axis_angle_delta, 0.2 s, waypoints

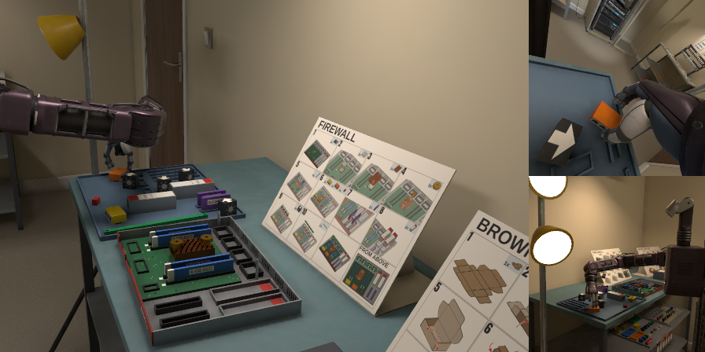R 476 -21 49, -1 0 -100, -38 92 0, 47, tips 13 9 105, 20 69 106, 5 70 105, -9 34 55, -18 33 50. Base. Camera -373 -1228 554, 74 58 -34, 63 -78 4

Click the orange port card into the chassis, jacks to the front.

position: -0.2 0.3 -0.2; gripper: 4.7; thumb: 0.0 0.0 0.0; index: 0.0 0.0 0.0; middle: 0.0 0.0 0.0; ring: 0.0 0.0 0.0; little: 0.0 0.0 0.0
